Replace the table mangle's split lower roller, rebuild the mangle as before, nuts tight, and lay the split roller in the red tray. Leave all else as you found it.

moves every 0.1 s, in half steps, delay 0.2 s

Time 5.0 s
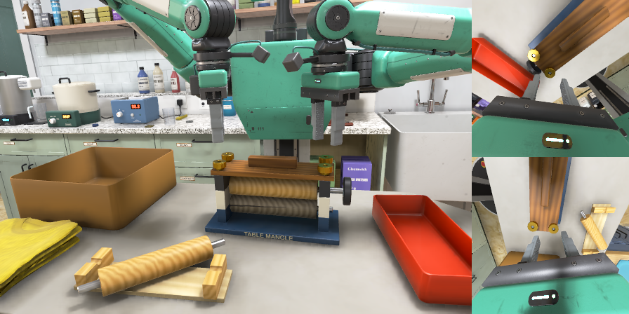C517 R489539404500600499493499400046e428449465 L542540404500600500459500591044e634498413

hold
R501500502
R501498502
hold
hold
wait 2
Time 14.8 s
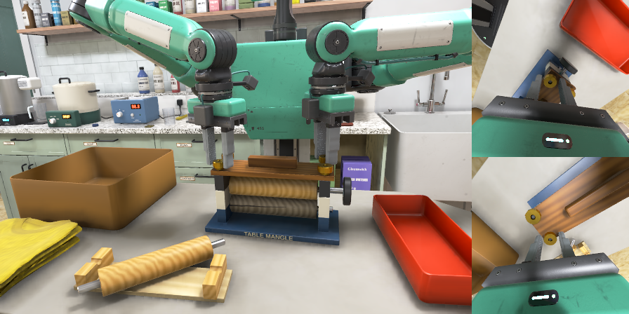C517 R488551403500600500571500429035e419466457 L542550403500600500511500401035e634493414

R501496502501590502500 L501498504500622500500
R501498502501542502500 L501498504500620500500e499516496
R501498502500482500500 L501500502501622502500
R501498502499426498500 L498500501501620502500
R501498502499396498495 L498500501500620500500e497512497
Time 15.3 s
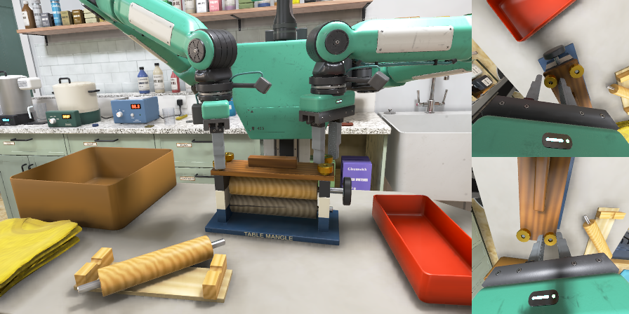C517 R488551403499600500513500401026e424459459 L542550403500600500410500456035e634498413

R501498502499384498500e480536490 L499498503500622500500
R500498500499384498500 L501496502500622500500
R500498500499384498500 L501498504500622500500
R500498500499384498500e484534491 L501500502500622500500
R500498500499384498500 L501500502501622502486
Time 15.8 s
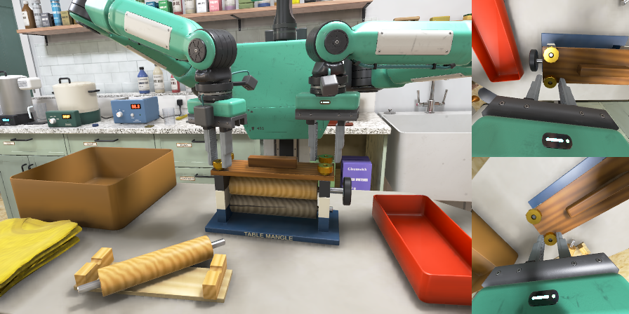C517 R488551403499600500586501448025e419466457 L542550403500600500414500551035e634500412

R500498500499384496500 L501498502501592502500
R500498500499386496500e487530494 L501498502498542501500e500500500
R500498500499386496500 L501498502498482501500
R500498500499386498500 L501498502500428500500
R500496500499384498500e492526494 L501498502499396498496
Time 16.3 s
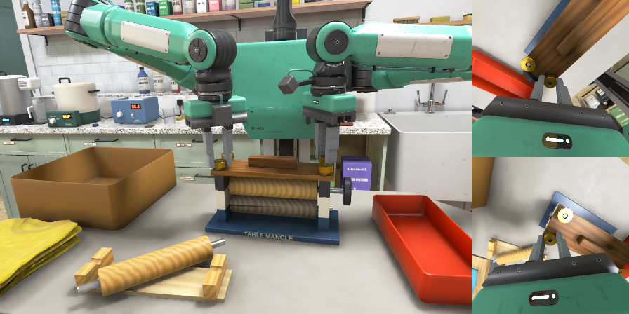C517 R488551403499600500582501558025e415475455 L542550403499600500464500593025e634503412

R500496500499384498500 L501498502499386498500
R500496500499386498500 L501498502500386500500e501486502
R501496502499384498500 L501498502500386500500
R501496502501386497500e494520496 L501498502500388500500
R501496502501384497500 L501498502500386500500
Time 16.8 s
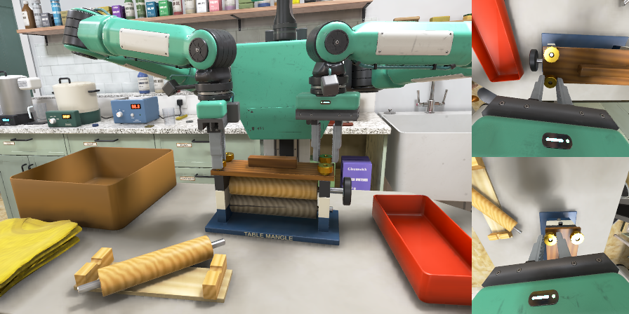C517 R488551403499600500501500600025e413481454 L542550403500600500405500531025e634501412

R501496502499384498500 L501498502500386500500e496486501
R501496502499386498500 L501498502500386500500
R499496503499386498500e498520494 L501498502499386498500
R499496503499386498500 L501498502499388498500
R499496503500384500500e499514496 L501498502500386500500
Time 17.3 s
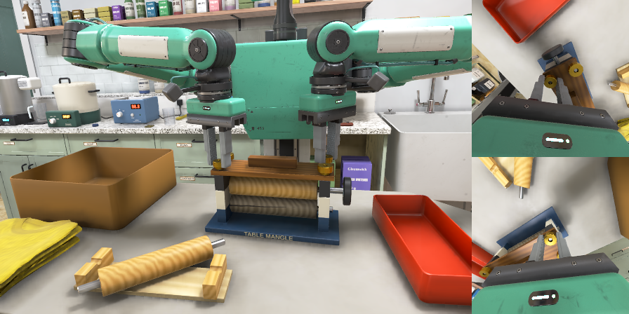C517 R489551403500600500414500550025e411486453 L542550403499600500425499433025e634497413

R499496503500384500500 L500498500500386500500e494484502
R499496503500386500500 L500498500500386500500
R497496503499386498500 L500498500500384500500
R497498503499416498500e499510498 L500498500500388500500
R497498503500460500500 L500498500500388500500
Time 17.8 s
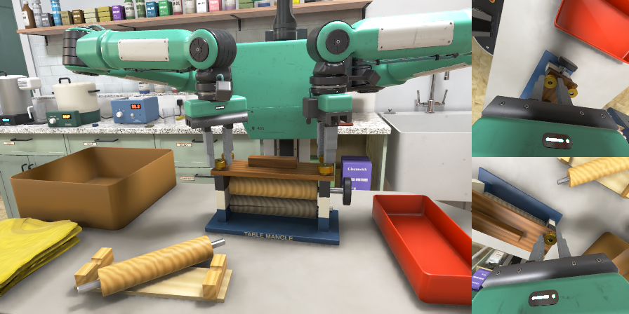C517 R489551403500600500419500441025e410492453 L542550403500600500530500405025e634493414

L500498500499386498500e497480503
L500498500501384497500
L500498500500386500500
L500498500499386498500e495480504
L500498500499414498500
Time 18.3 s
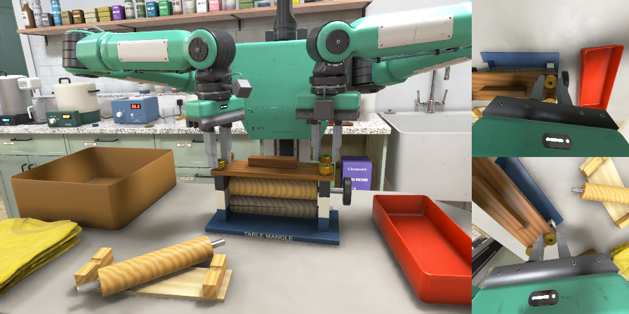C517 R489551403500600499431500428025e410492453 L542550403500600501594500467025e634489415

L500498500499460498500
hold
hold
L500498500499454498500
L500498500499408498500
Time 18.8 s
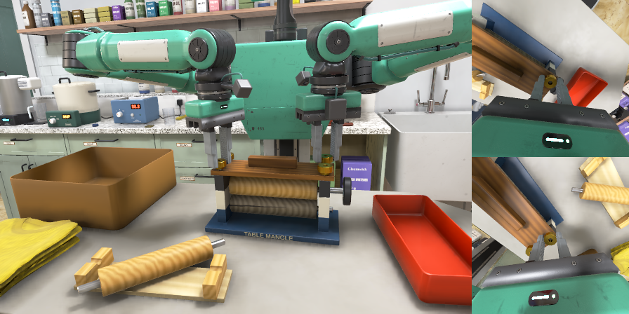C517 R489551403500600499431500428025e410492453 L542550403500600500599500515025e633486415

L500498500499388498500e495478504
L500498500499386498500
L500498500499386498500
L500498500499394498500
L500498500499432498500
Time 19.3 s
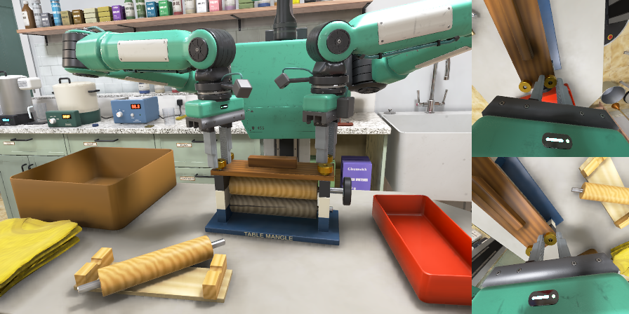C517 R489551403500600499431500428025e410492453 L542550403499600500555500584025e633482416

L500498500499474498500
hold
L500498500500500500500
R499498503500500500500
hold
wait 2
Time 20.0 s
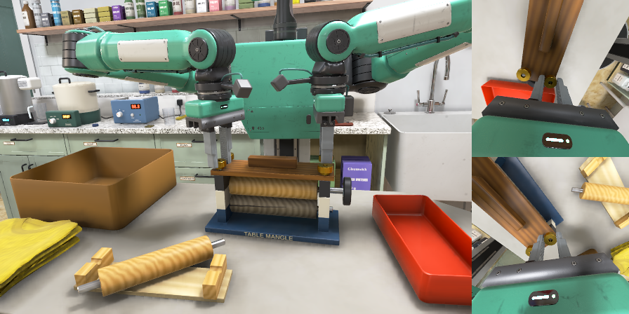C517 R489551403500600499431500427025e410492453 L542550403500600500517500599025e632479417

R501498502500500500500
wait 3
R499498503500500500510
hold
hold
R501498502501532502500
R499498503501580502500
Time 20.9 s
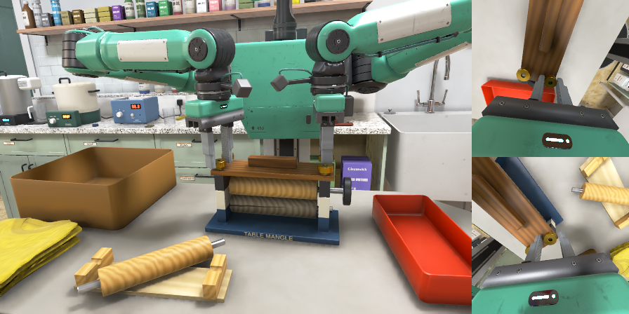C517 R489551403500600499432500427035e410492453 L542550403500600500517500599025e632479417

R499498503501612502500e504486501
R499498503500620500500
R501498502500622500500
R501500502501622502500e506482500
R502498499501622502500
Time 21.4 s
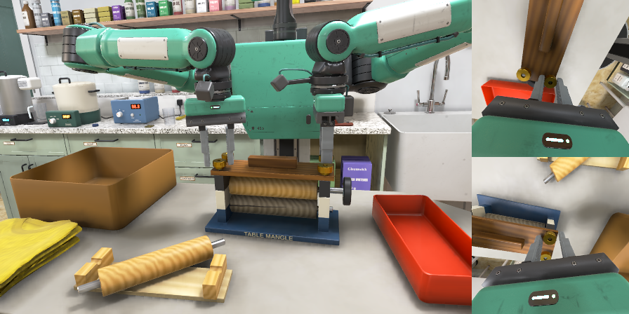C517 R488551403500600500401500511035e410489453 L542550403500600500517500599025e632479417

R503498501500622500500 L500498500500502500511
R501498502500620500500e507480502
R499498503501620502500
R501496502501622502500 L501498504500532500500
R501498504499622503500e509480501 L501498504500580500500
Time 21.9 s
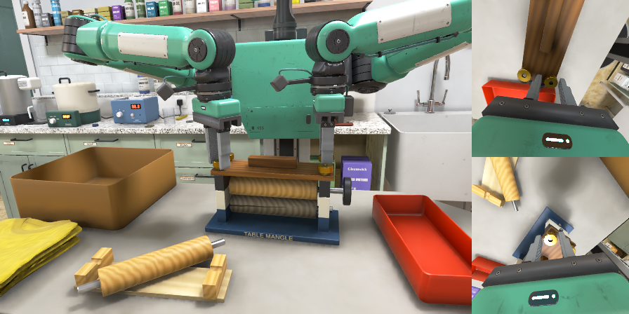C517 R488551402500600500455500589035e412484454 L541550402500600500517500599036e632479417

R501498502498622501500 L501500502500610500500
R503498501500622500500e510476503 L501500502501620502500
R501500502500620500500 L501498504501620502500
R501498502501622502500 L501498504498622501500e502522495
R501498504501622502500 L501498502498624501500
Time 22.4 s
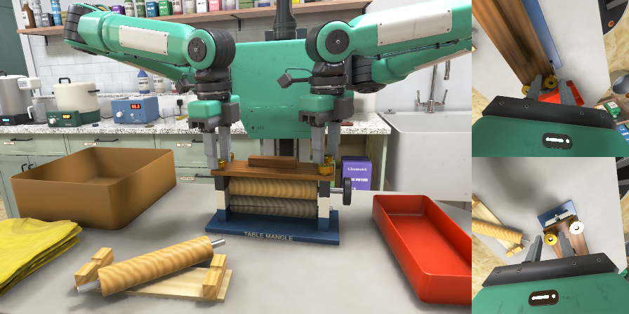C517 R488551402500600500560500580035e413478455 L541550403500600501583500556036e633484416

R501498504501622502500e516470503 L499498503500624500500
R501498502501622502500 L501498502501622502500
R503498501501620502500 L501500502501620502500e501518496
R503498501499622503500 L501500502500622500500
R501498502499622503500 L499498503500622500500
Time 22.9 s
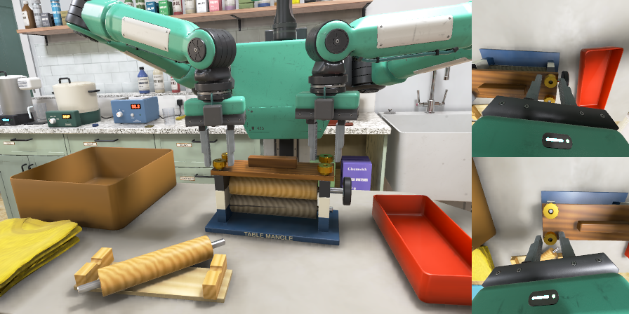C517 R488551403500600500598500482035e417471456 L542550403500600500587500451036e634489414

R499498503500622500500e523466505 L499498504501622502500
R501498504500622500500 L501498502501622502500
R503498503501622502500 L501498502498622501500e499514496
R501498504501622502487 L501500502498622501500
R501498502501592502500 L501498502500622500500
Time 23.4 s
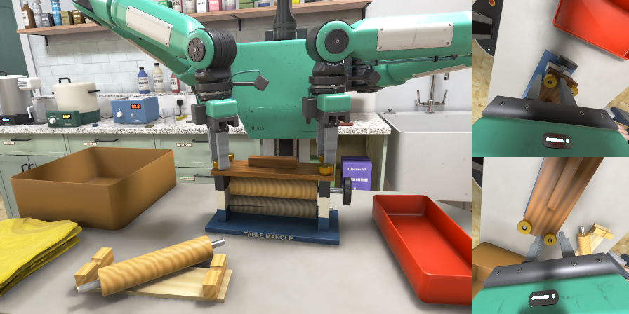C517 R489551403500600500517500402035e423460458 L542550403500600500484500401036e634495413

R501498502500542500500 L501498502500620500500
R499498503500480500500 L499498503500622500500e501514497
R499498503499422498496 L499498503500624500500
R499498503499388498500 L501498502500620500500
R499498503499378498500e476540487 L499500503500622500500e499514498
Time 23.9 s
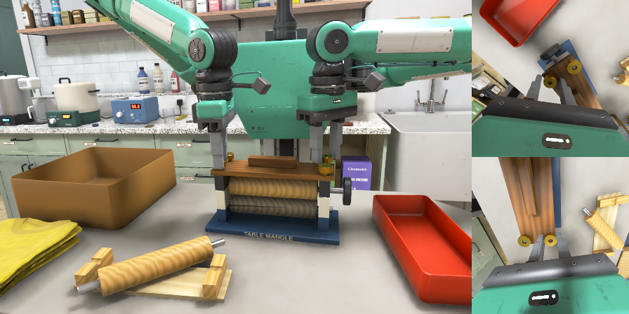C517 R489551403500600500491500400025e426457459 L542550403500600500408500460036e634498413

R498498501499378498500 L499498503500622500500
R498498501499380498500 L501498502500620500500
R499498498499380498500e482536492 L501500502500620500500
R499498498499380498500 L501500502500620500486e499512498
R499496498499380498500 L501498502500590500500
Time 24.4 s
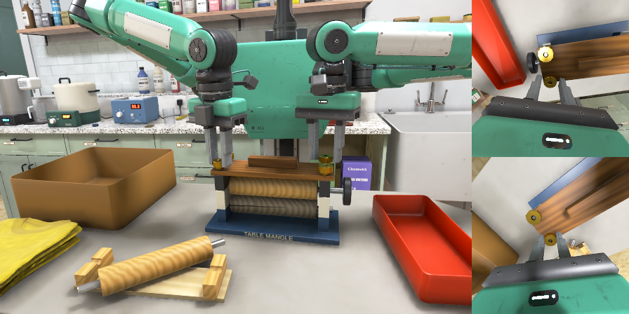C517 R489551403500600500585501447025e419467457 L542550403500600500424500565036e634502412

R499496498499380496500 L499498503500542500500
R501496497499378496500e487530494 L499498503500482500500
R501496497499378496500 L499498503500424500495
R501496497499378496500 L499498503500388500500e498488501
R504496499499380496500 L499498503500378500500
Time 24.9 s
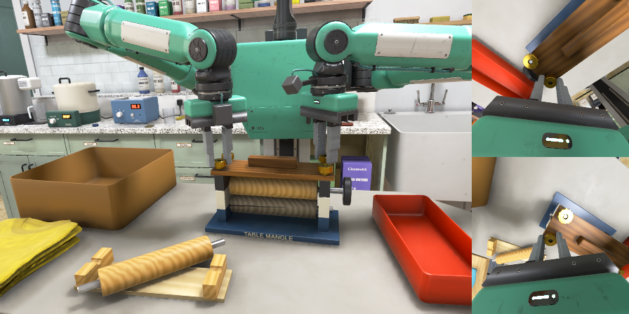C517 R488551403499600501585501552025e415474455 L542550403500600500452500588025e634503412

R504496499499378496500e492526494 L499498503500376500500
R504496499501378496500 L499498503500378500500
R504496501501376496500e494524494 L499498503500376500500e497484503
R503496501501378496500 L499498503500376500500
R503496501499378496500 L499498503500376500500
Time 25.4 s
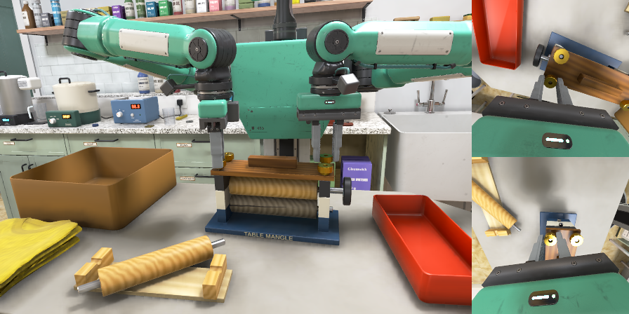C517 R488551403499600500492500600025e413481454 L542550403500600500400500498025e634500412

R503496503499380498500e498520494 L499498503500376500500
R503496503499378498500 L501498502499376498500
R501496504501378497500e498518494 L501498502499378498500e497480503
R501496504501378497500 L501498502500378500500
R499496504499378498500 L501498502500376500500
